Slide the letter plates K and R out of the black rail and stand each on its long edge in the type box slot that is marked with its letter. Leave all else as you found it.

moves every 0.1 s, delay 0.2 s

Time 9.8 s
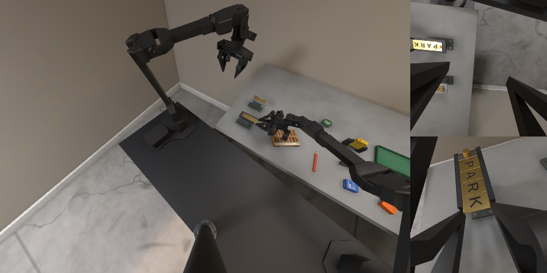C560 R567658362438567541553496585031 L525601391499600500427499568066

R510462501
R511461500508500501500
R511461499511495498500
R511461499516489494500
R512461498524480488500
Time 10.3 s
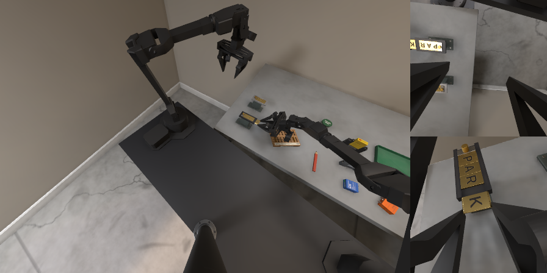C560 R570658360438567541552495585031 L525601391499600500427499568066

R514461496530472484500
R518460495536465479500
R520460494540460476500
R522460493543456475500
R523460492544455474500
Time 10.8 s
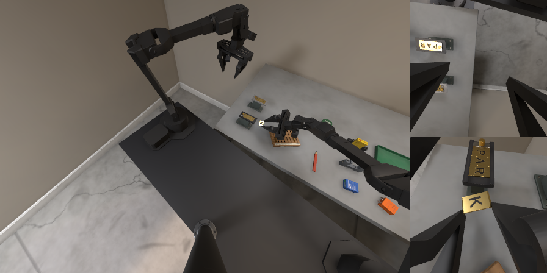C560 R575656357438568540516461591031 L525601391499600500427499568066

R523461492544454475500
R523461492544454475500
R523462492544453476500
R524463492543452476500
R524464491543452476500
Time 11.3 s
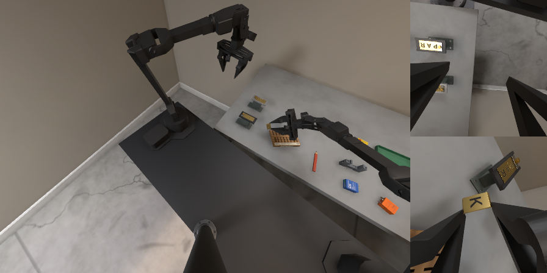C560 R584653353437569537447428544031 L525601391499600500427499568066

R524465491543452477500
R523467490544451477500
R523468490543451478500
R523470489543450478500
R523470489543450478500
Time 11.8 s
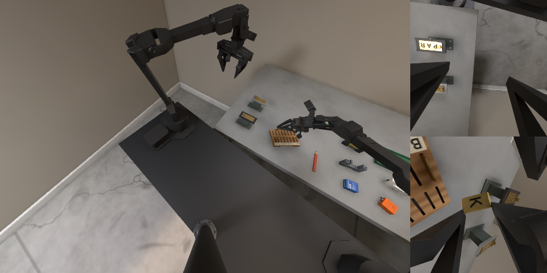C560 R592651349436571531424449460031 L525601391499600500427499568066

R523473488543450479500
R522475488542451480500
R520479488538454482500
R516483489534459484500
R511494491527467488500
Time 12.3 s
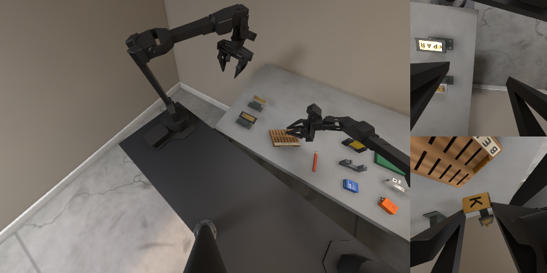C560 R600650343437574525468505405031 L525601391499600500427499568066

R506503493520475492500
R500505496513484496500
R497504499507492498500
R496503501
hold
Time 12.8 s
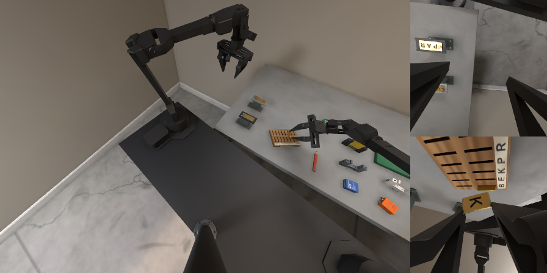C560 R603654340438576521510534406031 L525601391499600500427499568066

hold
R497498500
R497497500502500500500
R496493501505502496500
R495491503507505492500
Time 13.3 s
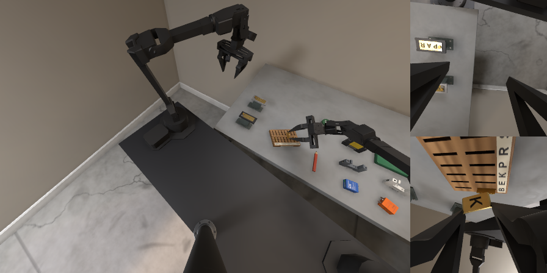C560 R603655340438576521511535407031 L525601391499600500427499568066

R493500503506505491500
R493506503504504493500
R493503504
R494499506504501499500
R495497506
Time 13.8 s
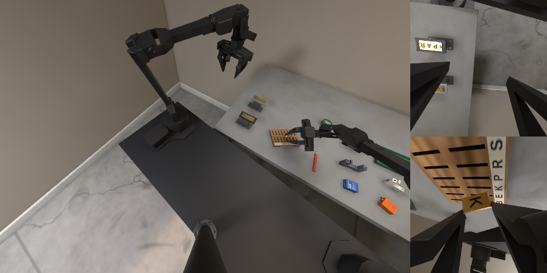C560 R602662339446581525510535407031 L525601391499600500427499568066

hold
hold
R497496504502500500500
hold
hold
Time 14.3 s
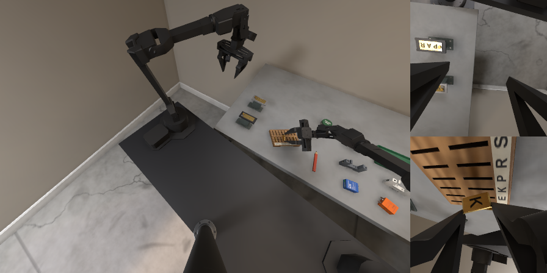C560 R601662340447580526510537407031 L525601391499600500427499568066

R498497504
R498498504
R497500505
R497500505
R496500505
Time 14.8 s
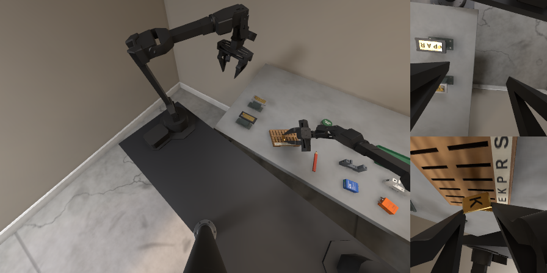C560 R600663340447581526510537408031 L525601391499600500427499568066

R496498506
R496499506
R497498506
hold
R497494506
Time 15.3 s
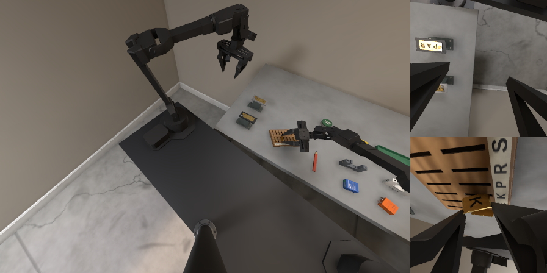C560 R600665340447581526510536407031 L525601391499600500427499568066

hold
hold
R499494505496500500500
R501495503489500500500
R501496502483501499500
R501497502481501499500
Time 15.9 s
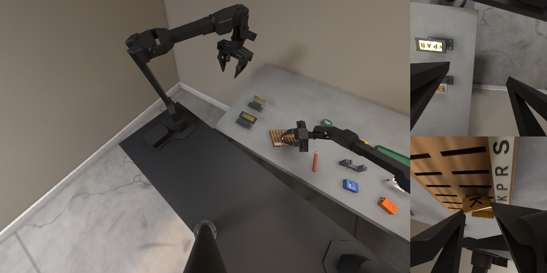C560 R600666341447582523509532406031 L525601391499600500427499568066

R501497504481501498500
R501498505481501498500
R501500504484501498500
R501503504488500498500
R501504503
